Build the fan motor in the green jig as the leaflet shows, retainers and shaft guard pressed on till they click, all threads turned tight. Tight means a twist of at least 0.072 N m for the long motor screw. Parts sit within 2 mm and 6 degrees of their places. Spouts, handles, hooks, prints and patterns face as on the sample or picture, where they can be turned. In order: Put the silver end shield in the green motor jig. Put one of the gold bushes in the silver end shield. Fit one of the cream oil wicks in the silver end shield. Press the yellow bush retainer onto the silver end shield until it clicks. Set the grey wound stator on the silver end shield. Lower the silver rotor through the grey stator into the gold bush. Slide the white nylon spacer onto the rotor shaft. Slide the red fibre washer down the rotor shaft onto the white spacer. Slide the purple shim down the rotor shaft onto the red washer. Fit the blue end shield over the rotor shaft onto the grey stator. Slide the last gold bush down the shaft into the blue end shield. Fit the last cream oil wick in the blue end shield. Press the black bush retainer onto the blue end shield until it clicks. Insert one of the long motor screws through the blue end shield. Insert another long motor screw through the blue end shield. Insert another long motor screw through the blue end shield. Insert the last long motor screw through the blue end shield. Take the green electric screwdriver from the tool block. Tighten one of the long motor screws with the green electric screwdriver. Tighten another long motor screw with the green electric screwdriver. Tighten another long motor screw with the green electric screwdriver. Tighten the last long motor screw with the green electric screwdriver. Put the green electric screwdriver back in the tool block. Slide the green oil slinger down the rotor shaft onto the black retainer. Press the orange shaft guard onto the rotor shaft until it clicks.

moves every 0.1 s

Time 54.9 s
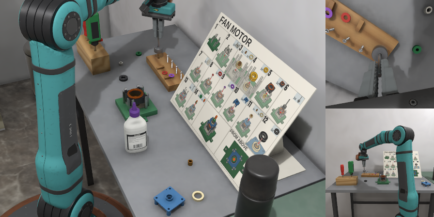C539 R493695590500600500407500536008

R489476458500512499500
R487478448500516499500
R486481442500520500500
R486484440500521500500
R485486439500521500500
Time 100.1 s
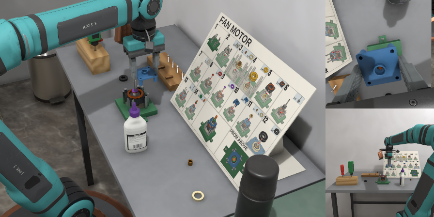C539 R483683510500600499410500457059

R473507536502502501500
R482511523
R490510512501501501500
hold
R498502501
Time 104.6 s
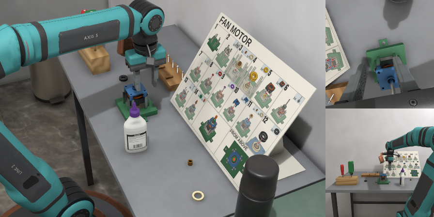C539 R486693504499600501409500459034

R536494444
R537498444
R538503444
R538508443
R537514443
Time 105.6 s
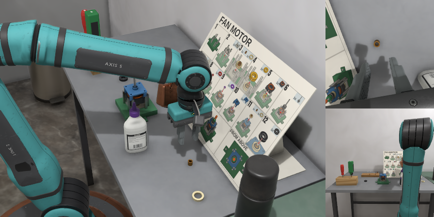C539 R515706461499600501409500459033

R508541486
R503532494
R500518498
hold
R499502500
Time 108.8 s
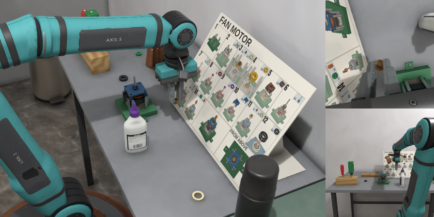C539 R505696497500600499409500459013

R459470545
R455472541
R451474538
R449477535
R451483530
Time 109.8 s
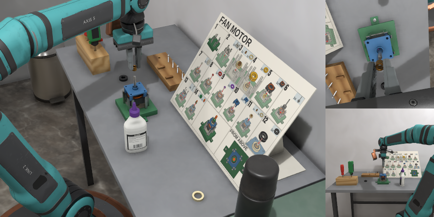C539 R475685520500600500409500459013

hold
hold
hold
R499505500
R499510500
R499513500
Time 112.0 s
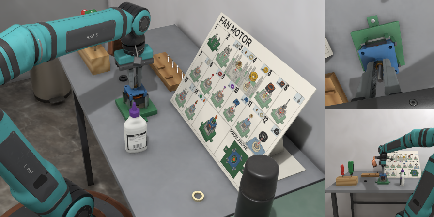C539 R475703521500600500409500459013

hold
hold
R499500499500500500510
hold
hold
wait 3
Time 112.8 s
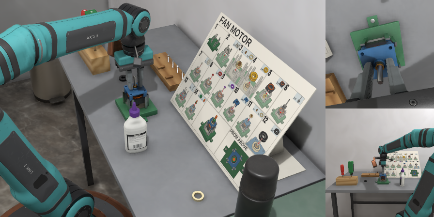C539 R475703521499600500409500459023

R500492499
R500483499
R502471495
R505463488500500500528
R512463474
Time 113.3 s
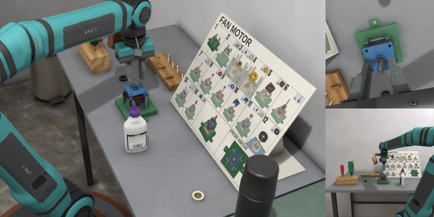C539 R477693518499600500409500459040

R519468460
R524478449
R527486444
R528495443
R527501442499500499500
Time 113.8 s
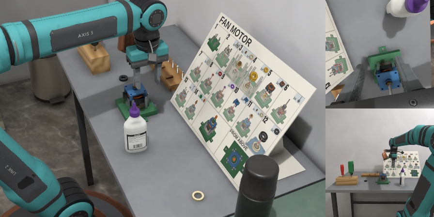C539 R488686496499600501409499459051

R527505442
R528508442
R529511442
R529514442
R528517442
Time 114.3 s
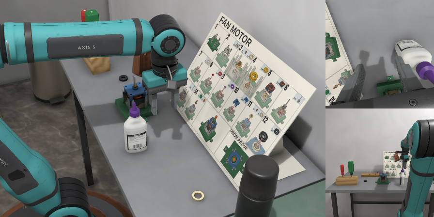C539 R498689473499600501409500459051

R528519442
R527520443
R527522444
R527525445
R526528445
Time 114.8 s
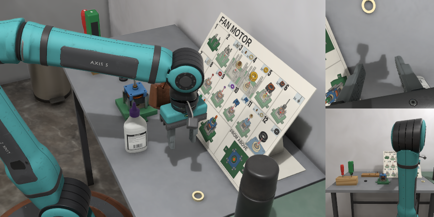C539 R510698449500600501409500459051

R525532447
R523536451
R519538459
R515538468
R509532480
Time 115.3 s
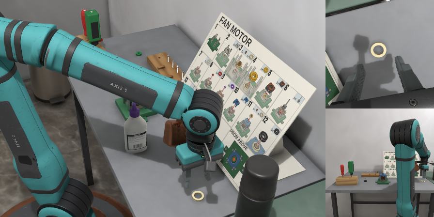C539 R520714429500600501409500459051

R504525490
R500515496
hold
hold
hold
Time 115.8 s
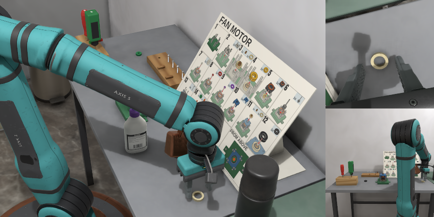C539 R521721427500600500409500459051

R500505500
R500511500
R500514500
R499512499
R499507499
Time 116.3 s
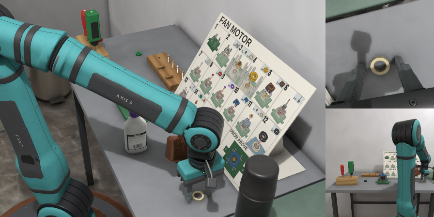C539 R521725427500600500409500459051

hold
R499500500
R499499500500500500478
hold
hold
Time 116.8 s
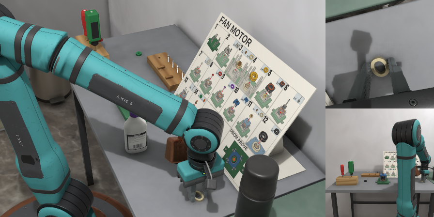C539 R521726427500600500409500459029

hold
hold
hold
R499492503
R498485509
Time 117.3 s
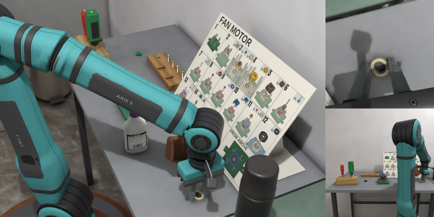C539 R521725427500600500409500459029

R497478521
R495474535
R493472548
R491471556
R489472560
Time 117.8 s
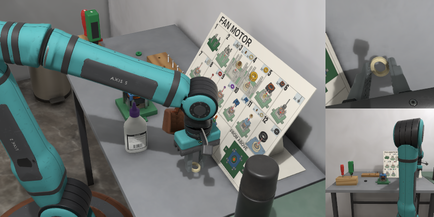C539 R519713445500600499409499459029

R488473561
R485474562
R482475562
R479475561
R476476559
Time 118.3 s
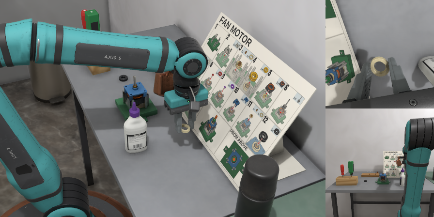C539 R512702472500600499409500459029

R472476558
R468477556
R464478555
R461479553
R457480551
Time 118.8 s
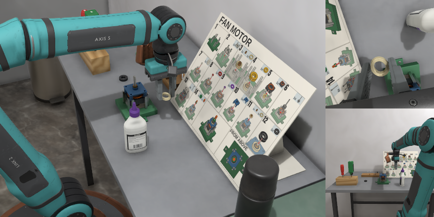C539 R498693497500600499409500459029

R455482549
R454484547
R455487545
R459492539
R466500531
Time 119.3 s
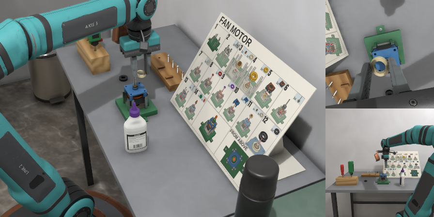C539 R479687517500600499409500459029

R478513519
R489525509
R496528503
R499524501
R500515500
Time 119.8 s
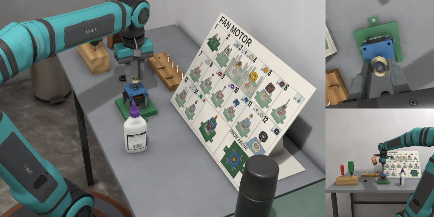C539 R475696520500600500409500459029

hold
R499501499
hold
hold
R499504500
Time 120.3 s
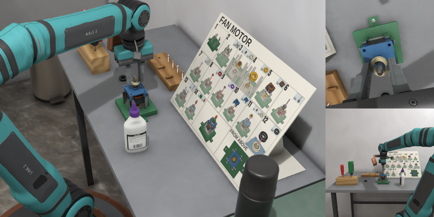C539 R475698520500600500409500459029

R499509500
R499512500
R500510500
R500506499
hold
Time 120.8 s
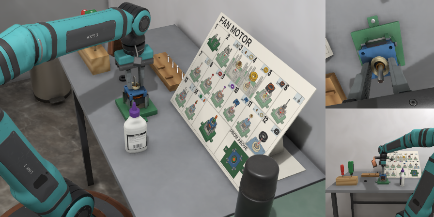C539 R475703520500600500409500459029

R499500499
hold
hold
R499499500500500500508
hold
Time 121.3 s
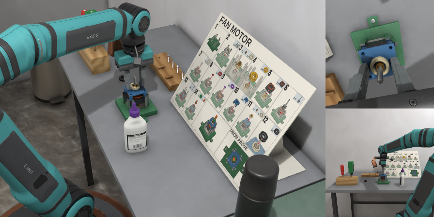C539 R475703521500600500409500459037

hold
hold
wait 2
R499492500
R498486503500501500500
R495486514500504500500
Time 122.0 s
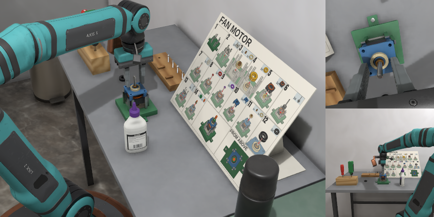C539 R475700521500600500409500460037

R491492527500507500514
R486502541500512500500
R483510551500516500500
R481517556500519500500
R480522557501521500500
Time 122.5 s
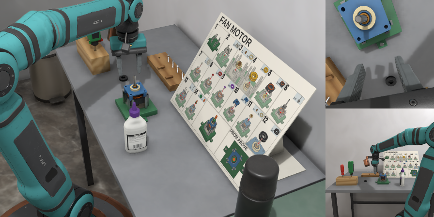C539 R470702539500600499403500477051

R480526556501521500500
R481528553501521500500
R484530547501518500500
R487530538501515500500
R491527524501509500500
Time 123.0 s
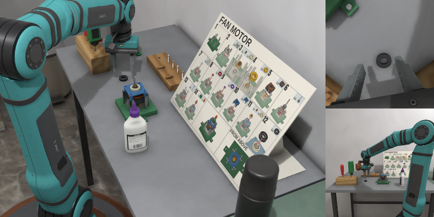C539 R462715561500600499400500506051

R495521512
R498512504
hold
hold
hold
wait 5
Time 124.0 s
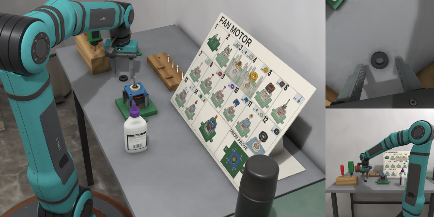C539 R461720564500600500400500510051

R500505499
R500511499500501500500
R500514499
R500513499
hold
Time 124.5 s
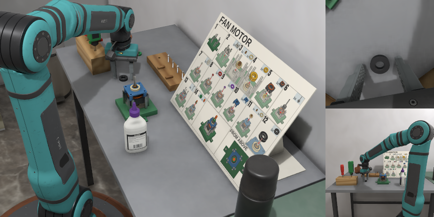C539 R461725564500600500401500510051

R500503499
hold
R500499499500500500467
hold
hold
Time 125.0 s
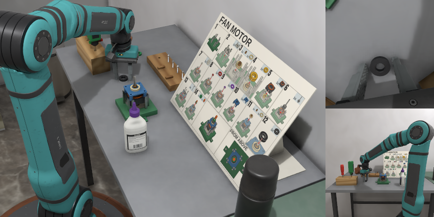C539 R461726564500600500401500510041

hold
hold
hold
R500492498
R501484495500499500500
R503473487500496500500
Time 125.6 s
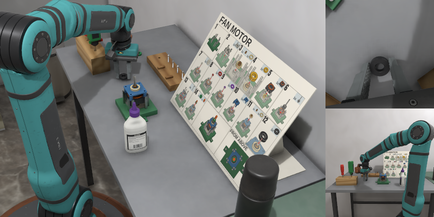C539 R462723564500600500400500510031

R506466478500492500500
R509460468500487500500
R512457461500484500500
R514456456500483500500
R515457454500483500500
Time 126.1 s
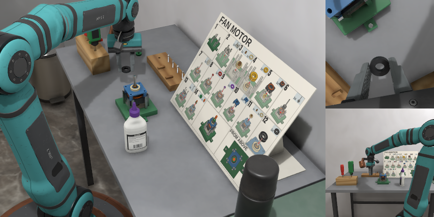C539 R466705549500600500401500489031

R515459452500483500500
R515461451499483500500
R515464451499483499500
R515469453499484499500
R513478459499488499500
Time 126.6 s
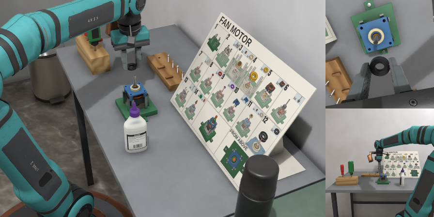C539 R473689528500600501407500464031

R511489466499492500500
R507507479
R503520489500498500500
R501525497
R500521499
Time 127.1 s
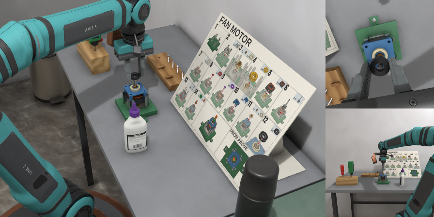C539 R475694521500600500409500459031

R499513500
hold
hold
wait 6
R499506500
R499512499
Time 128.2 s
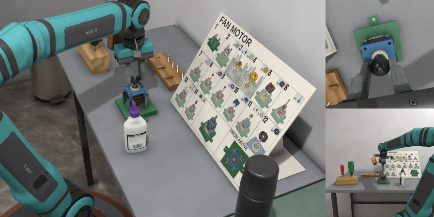C539 R475697521500600500409500459031

R499515499
R499512499
R499507499
hold
hold
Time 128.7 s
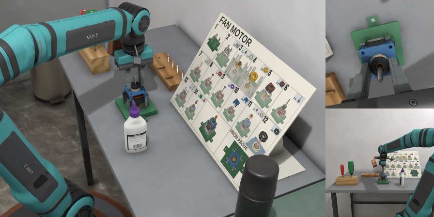C539 R475702521500600500409500459031

hold
R499502500
R499505500
R499509500
R499511500
R499512500
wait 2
R499514500
R499517500
R499519500
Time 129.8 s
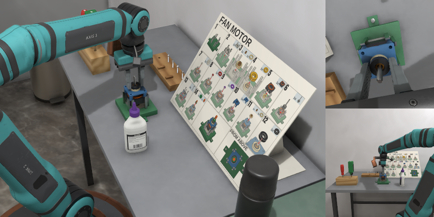C539 R475703521500600501409501459031

R499521500
hold
hold
hold
hold
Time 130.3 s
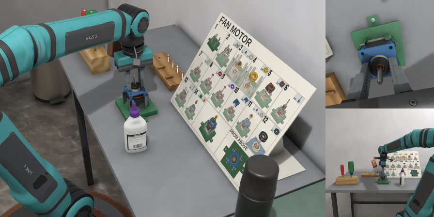C539 R475703521501600501409501459031

R499513499
R499509499
R499504499
R499500499499500501510
R499499499
hold
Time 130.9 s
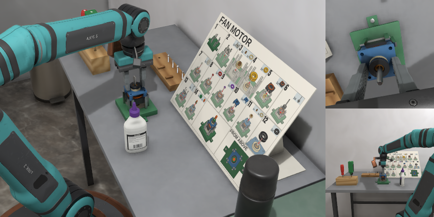C539 R475703521500600500409500459041

hold
hold
hold
R499490500
R500481500
R503467503
